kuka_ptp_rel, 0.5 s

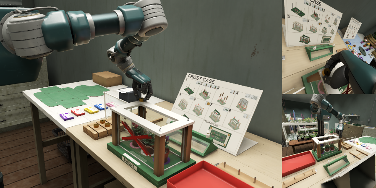R joints 100 15 -120 100 -112 89 -41, 535 -36 213, 0 0 -100, 63 -78 0, 18, tips 14 29 124, 24 62 125, 7 61 125, -10 42 56, -22 42 51. Torso joints 850. Base. Camera -129 -849 565, 60 74 -30, 78 -63 1

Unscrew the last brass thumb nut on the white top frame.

PTP_REL {A1 2.50, A2 14.36, A3 -5.77, A4 10.79, A5 -22.16, A6 -32.36, A7 -40.42}
GRIP(2.4)
SET_thumb({thumb_x -0.7, thumb_y -5.8, thumb_z 1.9})
SET_index({index_x 0.3, index_y 4.7, index_z 2.2})
SET_middle({middle_x 0.2, middle_y 3.2, middle_z 1.0})
SET_torso({t1 8.4})
